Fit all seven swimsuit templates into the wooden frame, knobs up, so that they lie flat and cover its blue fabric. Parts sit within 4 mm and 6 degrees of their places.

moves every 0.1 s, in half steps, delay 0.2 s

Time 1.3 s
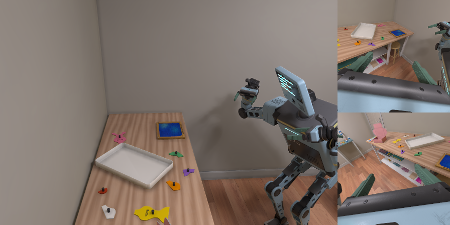C525 R630671669447537424418499557110e663723742 L658662538431537562568505573110e717713485

hold
R500496500 L500496500e507492497
R502484500e493488496 L502484500e518476492
R502472500e489476493 L502470500e525460489
R502460500e491464496 L502458500e525448491
R500450500500500502500e490454498 L502450500e520442492
R500444500e487446501 L502446500500500502500e516440493
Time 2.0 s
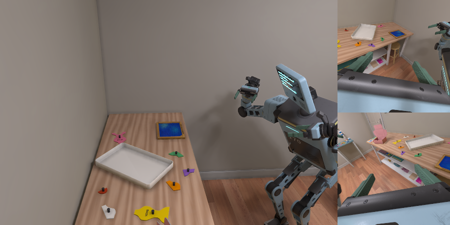C525 R631666669447537424418499557110e662720741 L658657539431537562568505573110e720708484

R500454500e492454500 L500454500e513450497
R500462500e498462500 L500462500e511456498
R500462500e498464500 L500462500e510458500
R500460500e497462497 L500462500e510456500
R500460500e497460497 L498460500e513454499
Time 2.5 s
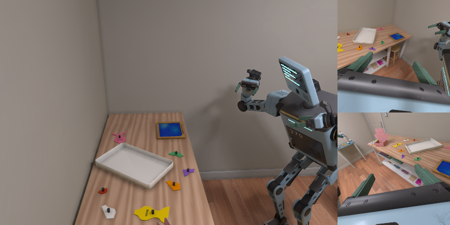C525 R631653669447536424418498557110e660707741 L658643539431537562568506573110e724693483

R500460500e496460499 L498458500e511452498
R500462500e496464499 L500462500e510458500
R500462500e497464497 L500464500e510458500
R498464498e497464495 L500464498e515456499
R498472498e499474494 L498474498500500498500e518462500
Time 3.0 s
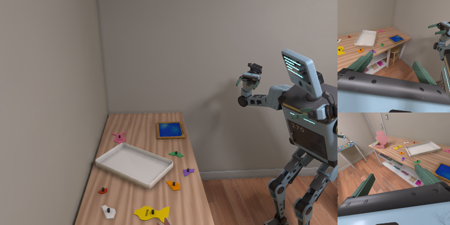C525 R631642669446536424418499557110e659696741 L658632539431537562568506573110e727681483

R498486500500500498500e498488491 Le516478500
R498498500 L498500500
hold
hold
hold
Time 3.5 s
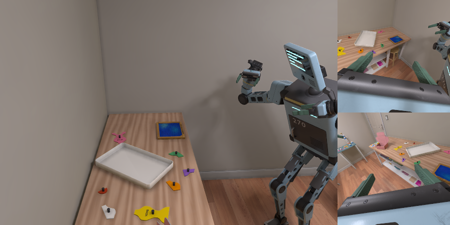C525 R630638669447537424418499557110e658690739 L657629538431537562568505573110e731673483

hold
R500500500 B502500499
B510501496
R498500500 B521503493
L493502496 B531504489
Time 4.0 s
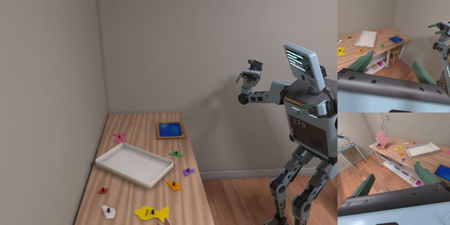C525 R630638669446537424418499557110e658690739 L657628538431537562568505573110e730673483

B541504485
B550505482
B556506480
B560506479
B563506477
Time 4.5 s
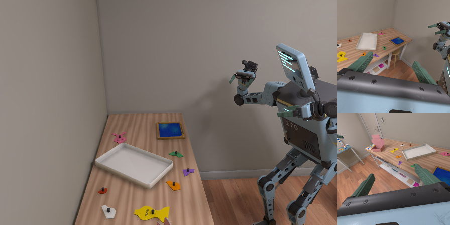C525 R615638664442537427421499562110e647690733 L634628532434537566572505569110e708673473

B565507476
B565507477
B562506478
B558506479
B552505481
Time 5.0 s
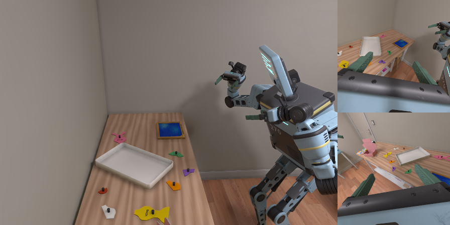C525 R588638656436537432427499568110e627690722 L596628522440537571578505563110e665673458

B545504484
B536504487
B526503490
B516502494
hold
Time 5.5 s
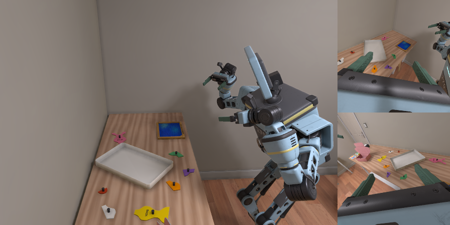C525 R568638652432537436431499573110e611690715 L568628519445537575582505557110e630673450

hold
R502502500500500500460 B500500500
R491518494500498498460
R478538487503492497460
R470562479508484494460
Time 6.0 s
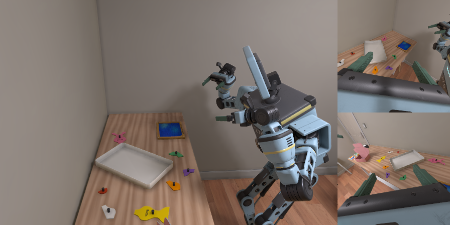C525 R567638652432537437432499573094e609690714 L566628519446537575582505557110e625673448

R463580475510480490467
R459588472513476489500
R456592469515474489500
R455592471515474489500
R457592472514474491500
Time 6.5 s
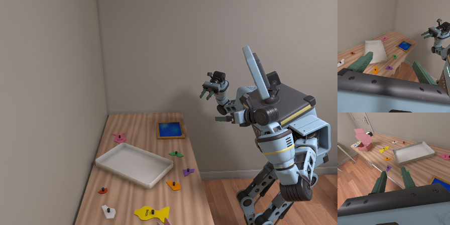C525 R556658645447548430420499560040e611700710 L565628518446537575582505557110e625673448

R457592472514474491500
R455592473516476491500
R455592473518476494500
R455592473518474494500
R455590473517474496500
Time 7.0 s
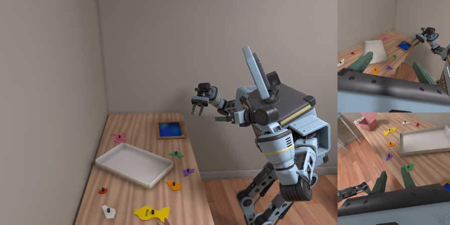C525 R544685637470563428408500538040e610701710 L565628518446537575582505557110e625673448

R453590473517476496500
R453590473517474496500e440510466
R451590472519474498500e438528449
R449586472518476500500
R445582471518476500500
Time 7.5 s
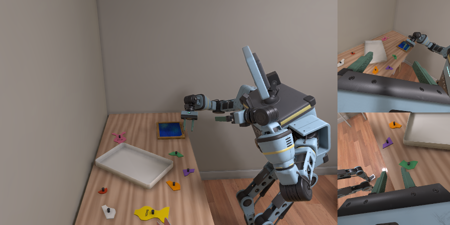C525 R532711630491576435401500514040e598698706 L565628518446537575582505557110e625673448

R440570468518476500500
R436556465516478502500
R447536472512484503500
R463518481510490502500
R481506492506494501500
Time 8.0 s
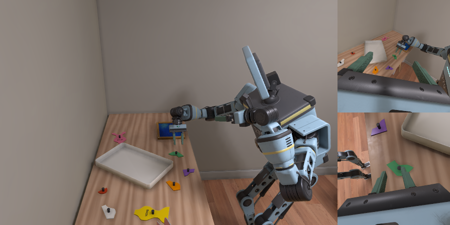C525 R516731622505585448400501491040e580704687 L565628518446537575582505557110e625673448

hold
hold
hold
hold
R501508496
R504520493
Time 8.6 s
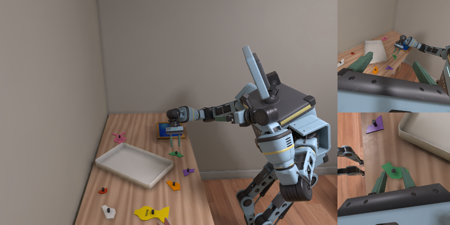C525 R513732620507587451401500487040e575703681 L565628518446537575582505557110e625673448

R504530491
R504536491
R504536493502500502500
R501532494
R501524496500498500500
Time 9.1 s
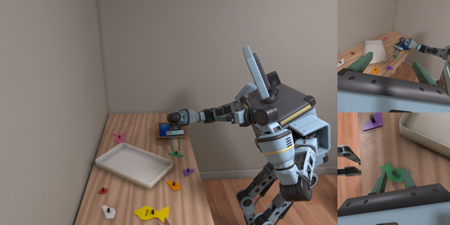C525 R514739618507587451401500487040e576705680 L565628518446537575582505557110e625673448

R500516498
R500506500
hold
R500500500500500500460
hold
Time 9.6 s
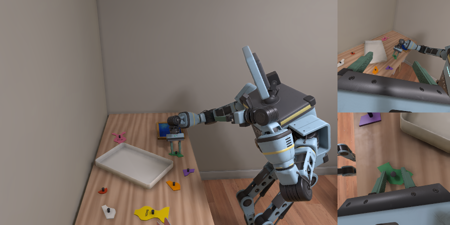C525 R514744617507587451401500486040e577707680 L565628518446537575582505557110e625673448

hold
hold
hold
hold
R500498500
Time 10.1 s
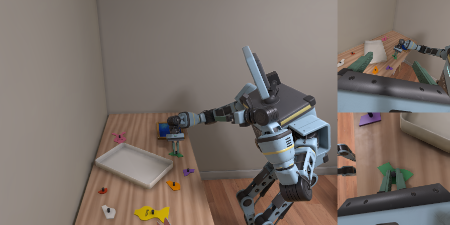C525 R514744617507587451401500486013e577707680 L565628518446537575582505557110e625673448

R500488500
R500476502
R500464502
R502460500e494492501
R500464500e494494499
R500476500
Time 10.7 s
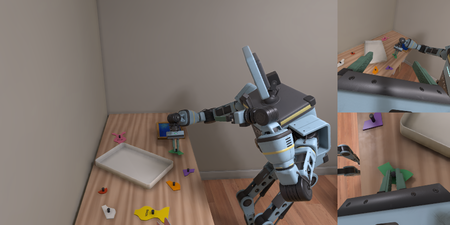C525 R514738618506587451401500486012e577706680 L565628518446537575582505557110e625673448

R500488500
R500496500
hold
hold
R501498506500508500500
R499496514500514500500
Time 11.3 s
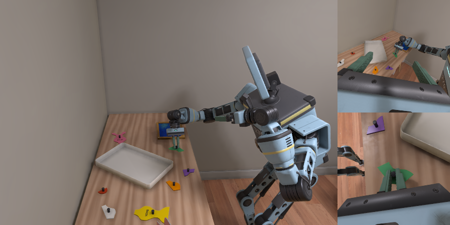C525 R514734618507587451401500486012e576704680 L565628518446537575582505557110e625673448

R499494524500522500500
R499492531500530500500
R500492535500536500500
R500494537498536500500
R500494537498536500500
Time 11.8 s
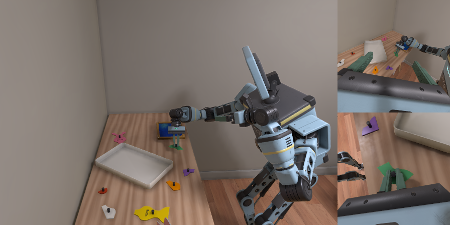C525 R514732622498587451400499503012e579704685 L565628518446537575582505557110e625673448

R499494539500536500500
R499496539500536500500
R499498539500536500500
R499498539500536500500
R499498541500536500500e530498523
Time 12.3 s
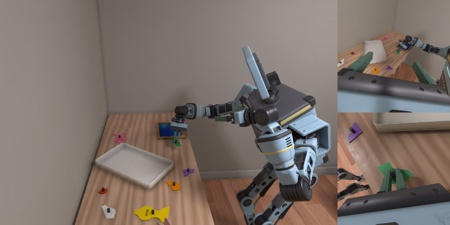C525 R514730633481587454407499537012e588703696 L565628518446537575582505557110e625673448

R499498541500536500500
R501500539500538500500
R501500541500538500500
R501500541500536500500
R501498541500536500500
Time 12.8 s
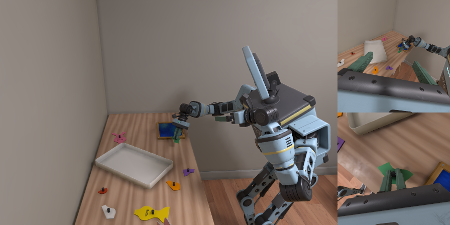C525 R513730644465586463426498567012e596701703 L565628518446537575582505557110e625673448

R501498541500536500500
R501500541500536500500
R501500541500536498500
R503500542500536498500
R502498544500538500500
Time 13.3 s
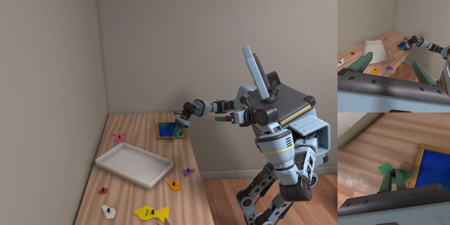C525 R514729655454586477453498588012e602699708 L565628518446537575582505557110e625673448

R502498544500536500500
R503498542502536500500
R503500542502536500500e511510498
R505500542500536500500
R505500542500538500500
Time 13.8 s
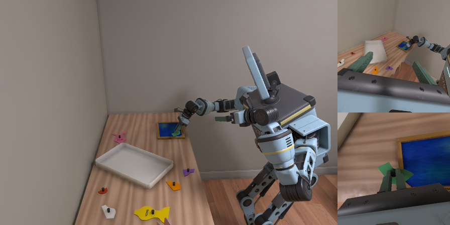C525 R514729667449586494486498599012e606698710 L565628518446537575582505557110e625673448

R505504542502538500500
R503510540502536500500
R504516536500536498500
R504522528500534498500
R502526517502530500500
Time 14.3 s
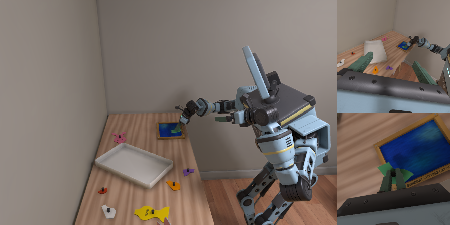C525 R515729678449585513521498598012e608701709 L565628518446537575582505557110e625673448

R502524509502520500500
R501520504500508500500
R500514500498502500500
R500508500500502500500
hold
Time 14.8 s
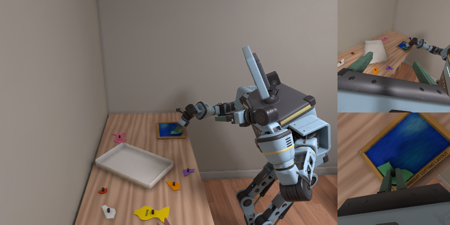C525 R516735683454585524543498590012e607705706 L565628518446537575582505557110e625673448

hold
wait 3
R505506495498500498500
R509512490
R506514491498500500500
R501510496
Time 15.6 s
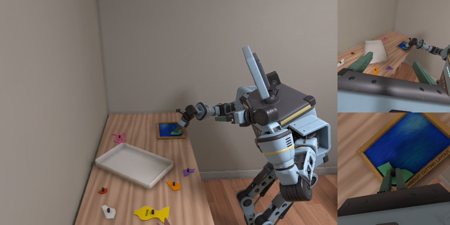C525 R516737682454586524544498590012e607705706 L565628518446537575582505557110e625673448

R500510500
R500512500
R503508497
R503504495
R503502497
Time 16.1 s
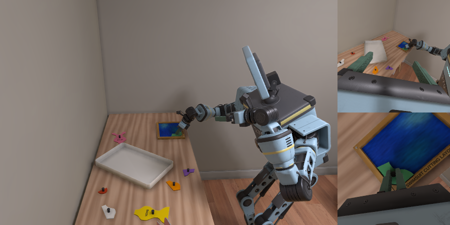C525 R517740681455586523544498590012e608707705 L565628518446537575582505557110e625673448

R502502500500500500517
hold
hold
hold
hold
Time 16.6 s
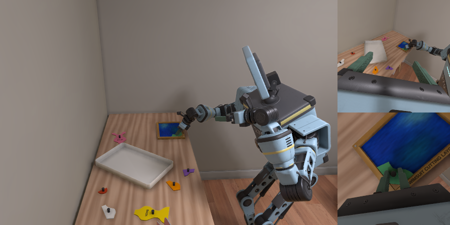C525 R518741681454586523544498590030e609707705 L565628518446537575582505557110e625673448

hold
R500480500500500500510
R498458498
R497434487502496502500
R496424470503494505500
R495440439503494505500e457486490
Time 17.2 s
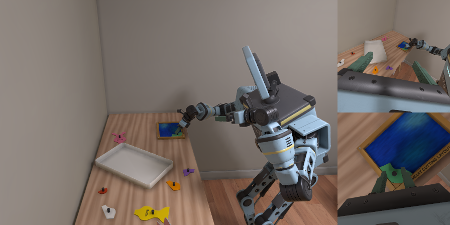C525 R517735680454586523543499590039e608706706 L565628518446537575582505557110e625673448

R491464412503492505500e444484483
R490484399503492505500e439482478
R493494396501494504500e439486472
R493498394501492506500e437492461
R493498396501492506500e436492455
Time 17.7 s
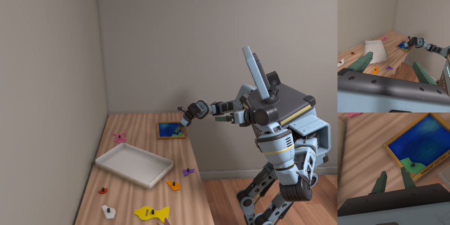C525 R516723660449583523538498593039e595701702 L565628518446537575582505557110e625673448

R493500396501492504500e436490448
R493500396501492504500e435486442
R493500396501492504500e438482441
R493498396503492505500e437476434
R493498396503494507500e440470431
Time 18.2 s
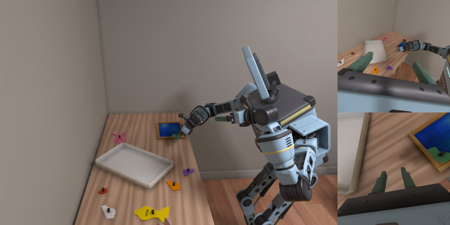C525 R514723631443580520531499595039e578698689 L565628518446537575582505557110e625673448

R495500396501494506500e444466430
R495500396501492504500e447462424
R495500396501492504500e451458419
R495498396501492504500e456452416
R494500398501492506500e463450412
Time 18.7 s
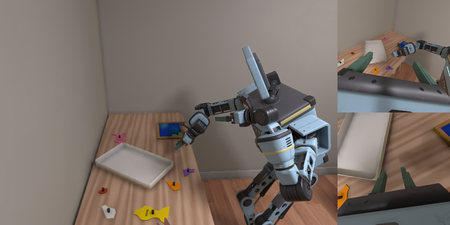C525 R512723602437576518526498597039e562690669 L565628518446537575582505557110e625673448

R493500398501492506500e470446407
R493500396501494504500e481458403
R495498396501494504500e493480404
R495500396501492506500
R494508398501492506500
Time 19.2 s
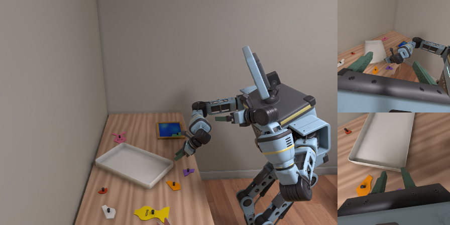C525 R510723573432572515520498598039e553677643 L565628518446537575582505557110e625673448

R494520400499492506500
R494534408499494506500
R497542423501494504500e524510423
R498538444501494504500e519498443
R498526465e514500464
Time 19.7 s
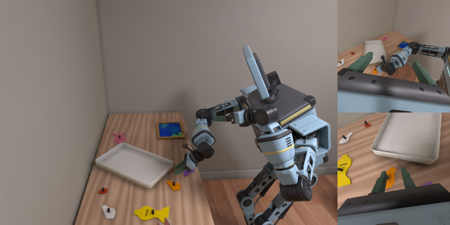C525 R508728547428568511514498599039e557679617 L565628518446537575582505557110e625673448

R498514483e508502483
hold
hold
hold
hold
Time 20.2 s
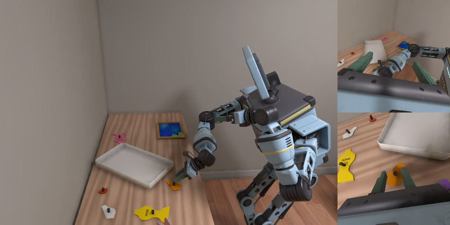C525 R508733540426567510512498599039e560679608 L565628518446537575582505557110e625673448

R493512503
R485524503498498500500
R485532503
R487536503e506510493
R494532501500500502500e507502489
R498520500e504498493
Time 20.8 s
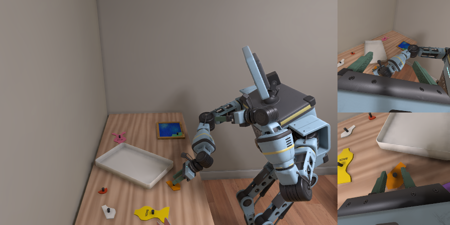C525 R505737541426567509511499599039e561681608 L565628518446537575582505557110e625673448

R500512500
hold
hold
R500498500500500500460
hold
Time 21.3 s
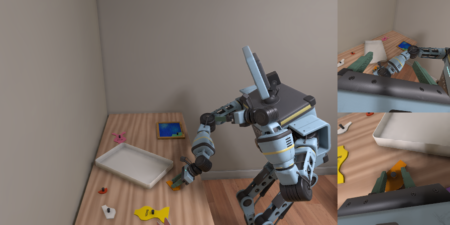C525 R504743541426566509511499599039e562681606 L565628518446537575582505557110e625673448

R500500500
hold
hold
hold
R500498500
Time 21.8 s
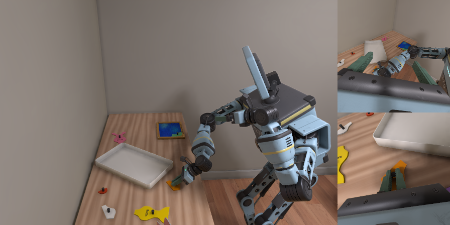C525 R504742541426566509511500599012e562681606 L565628518446537575582505557110e625673448

R500484500
R500464500
R500444500
R500434502
R500444502
R498460500
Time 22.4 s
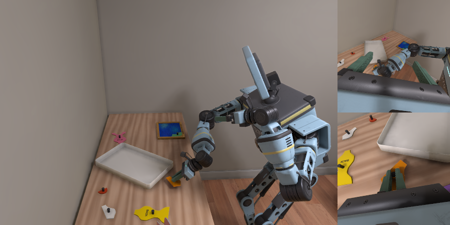C525 R505733541426566508511500599011e560677608 L565628518446537575582505557110e625673448

R498480500
R500494500
hold
hold
R498496518500496500500
R497488538500490500500
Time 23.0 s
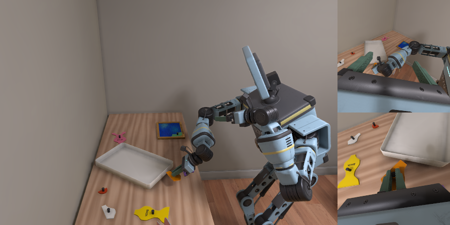C525 R505726541426567509511500599011e559673609 L565628518446537575582505557110e625673448

R496484563500486500500
R494484581500482500500e474476607
R493490593500478498500e479476620
R492496597500478498500e490482625
R494500599500478500500e502488628
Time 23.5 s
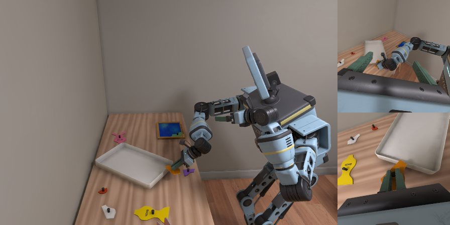C525 R504723553425566501501500600011e553669627 L565628518446537575582505557110e625673448

R494498599500478500500e512486626
R494502599500478500500e522486620
R492500599500478500500e532486620
R494500599500478500500e540488612
R494498599500478500500e550488612
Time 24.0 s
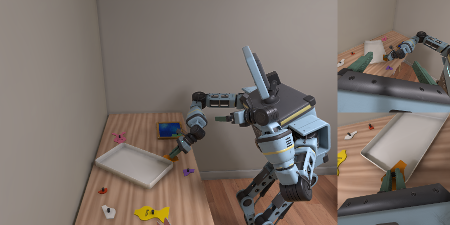C525 R502722581427567485479500598011e554665661 L565628518446537575582505557110e625673448

R494500597500478500500e556488603
R494502599500478500500e561490592
R494500599500478500500e565488585
R494500599498478498500e564486572
R494500597500478498500e563486564
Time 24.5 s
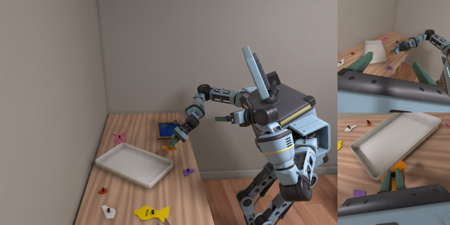C525 R500722608432567470459499591011e567662691 L565628518446537575582505557110e625673448

R495498593500480500500e556486550
R495500583500482500500e545480537
R497500569502484500500e533482526
R496498563502486500500
R496498561500486500500
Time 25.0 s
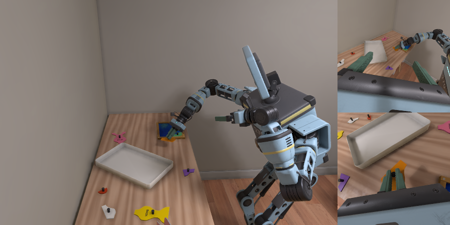C525 R499723634440567457442500581011e583657707 L565628518446537575582505557110e625673448

R496500563500486500500
R498502561500484500500e529524517
R497500567500482500500e529528515
R498500582500480500500
R496502591500478500500
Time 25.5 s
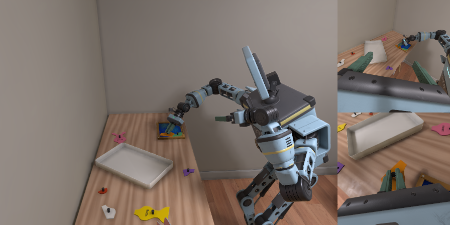C525 R498723652446567450432500573011e591659712 L565628518446537575582505557110e624673448

R497508596500478502500
R496524579500478502500
R499554549500480502500
R499564520500484500500
R501552506
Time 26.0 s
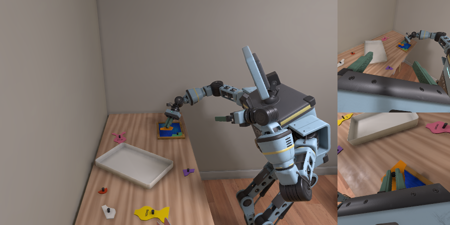C525 R498725676457568440419500559011e594664714 L565628518446537575582505557110e624673448

R500530502
R500516500
R500508500
hold
hold
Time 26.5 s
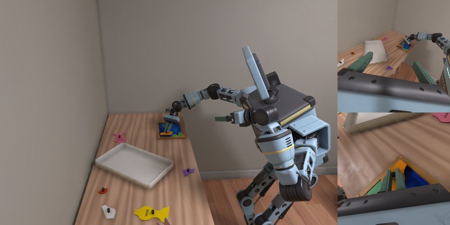C525 R498736679461568437415500553011e589668710 L565628518446537575582505557110e624673448

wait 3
R498504502
R496506501502502502500
R496508501
R500508502
R500510500
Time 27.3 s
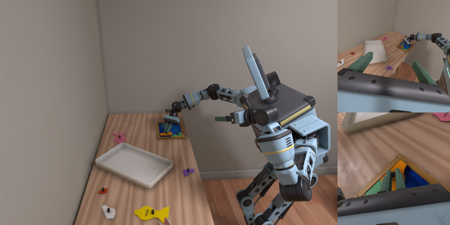C525 R497738679460568438415499553011e588668710 L565628518446537575582505557110e624673448

R500512498
R499510494
R498504491
R500502492
R501502496500500500518
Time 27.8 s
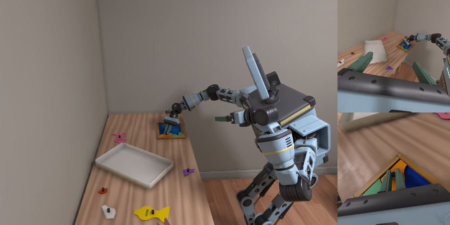C525 R497740679460568438415499553011e588669709 L565628518446537575582505557110e624673448

hold
hold
hold
hold
hold
